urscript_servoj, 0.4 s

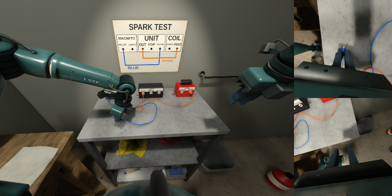R joints 130 68 -102 123 -79 90 -130, 400 -269 216, 34 4 -94, 9 -100 0, 27. L joints 117 28 -124 108 -82 82 -25, 433 182 47, 6 34 -94, 99 -13 1, 11. Torso joints 334. Camera 116 8 417, 80 7 -60, 9 -100 0
servoj([2.2755, 1.1878, -1.7744, 2.1496, -1.3711, 1.5751, -2.2765]) # right
rq_move(192) # right
servoj([2.0358, 0.4898, -2.1600, 1.8910, -1.4372, 1.4374, -0.4389]) # left
rq_move(229) # left
set_torso([0.334])

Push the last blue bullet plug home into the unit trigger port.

servoj([2.0270, 0.3959, -2.0902, 1.7906, -1.4935, 1.4101, -0.6965]) # left
rq_move(254) # left
